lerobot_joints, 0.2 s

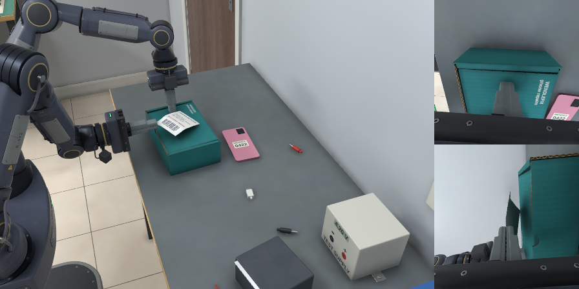R joints -52 52 -5 119 -130 82 66, 494 53 114, 100 0 0, 0 0 -100, 0. L joints -6 40 3 67 -12 74 -78, 573 153 87, 0 -17 -99, 100 0 0, 0. Torso joints 379. Base. Camera 347 -945 810, 25 75 -61, 94 -33 -2
{"right_j1.pos": -52.5, "right_j2.pos": 52.4, "right_j3.pos": -5.1, "right_j4.pos": 119.3, "right_j5.pos": -130.1, "right_j6.pos": 81.6, "right_j7.pos": 66.2, "right_grip.pos": 0, "left_j1.pos": -6.5, "left_j2.pos": 40.2, "left_j3.pos": 2.6, "left_j4.pos": 67.5, "left_j5.pos": -12.3, "left_j6.pos": 74.0, "left_j7.pos": -77.8, "left_grip.pos": 0, "t1.pos": 379.2, "forward.pos": 0.0, "left.pos": 0.0, "turn_left.pos": 0.0}

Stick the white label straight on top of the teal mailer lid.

{"right_j1.pos": -52.8, "right_j2.pos": 50.6, "right_j3.pos": -5.0, "right_j4.pos": 119.4, "right_j5.pos": -129.6, "right_j6.pos": 80.6, "right_j7.pos": 64.6, "right_grip.pos": 0, "left_j1.pos": -6.4, "left_j2.pos": 40.4, "left_j3.pos": 2.6, "left_j4.pos": 67.6, "left_j5.pos": -12.1, "left_j6.pos": 73.9, "left_j7.pos": -77.8, "left_grip.pos": 0, "t1.pos": 378.9, "forward.pos": 0.1, "left.pos": -0.2, "turn_left.pos": 0.0}
